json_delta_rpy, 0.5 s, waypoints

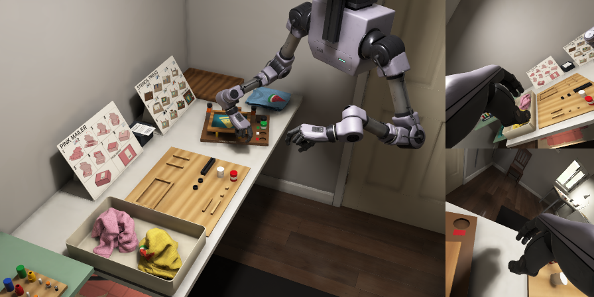R 274 -320 104, -1 1 -100, -25 97 1, 47, tips 15 16 124, 23 77 125, 5 78 126, -11 40 66, -27 38 59. L 434 181 411, 35 -41 -84, -54 65 -54, 40, tips 15 -19 124, 23 -74 126, 5 -74 125, -11 -40 66, -27 -38 59. Base. Camera 1531 1180 1450, -49 -65 -59, -80 60 1

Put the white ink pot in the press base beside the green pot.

{"right": {"position": {"x": 180.8, "y": 77.9, "z": -3.1}, "rotation": {"roll": -0.4, "pitch": -0.5, "yaw": -24.7}, "thumb": {"thumb_x": 0.1, "thumb_y": 0.7, "thumb_z": 0.8}, "index": {"index_x": -0.2, "index_y": -0.5, "index_z": 0.0}, "middle": {"middle_x": 0.0, "middle_y": -0.4, "middle_z": 0.0}, "ring": {"ring_x": -0.2, "ring_y": -0.1, "ring_z": -0.6}, "little": {"little_x": 0.0, "little_y": 0.0, "little_z": 0.1}}, "left": {"position": {"x": 0.1, "y": 0.1, "z": 0.1}, "rotation": {"roll": -0.1, "pitch": 0.1, "yaw": -0.1}, "thumb": {"thumb_x": 0.1, "thumb_y": -0.7, "thumb_z": 0.3}, "index": {"index_x": 0.4, "index_y": 0.6, "index_z": 0.0}, "middle": {"middle_x": 0.0, "middle_y": 0.2, "middle_z": 0.1}, "ring": {"ring_x": -0.2, "ring_y": -0.2, "ring_z": -0.2}, "little": {"little_x": -0.3, "little_y": -0.2, "little_z": -0.3}}}
